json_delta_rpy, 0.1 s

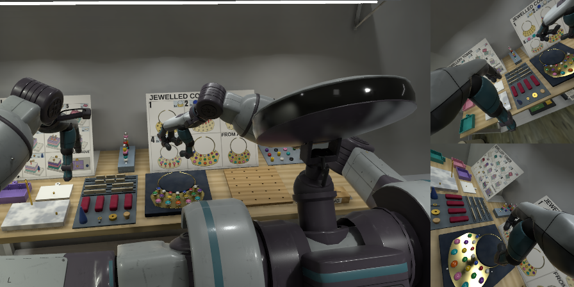R 774 199 154, 5 4 -100, 74 67 7, 23, tips 24 28 133, 25 89 135, 9 54 93. L 603 495 251, 0 0 -100, -100 0 0, 119, tips 21 14 152, 30 -130 154, 6 -130 154. Base. Camera -352 283 795, 87 -17 -47, -18 -98 2

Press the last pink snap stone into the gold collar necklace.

{"done": true}
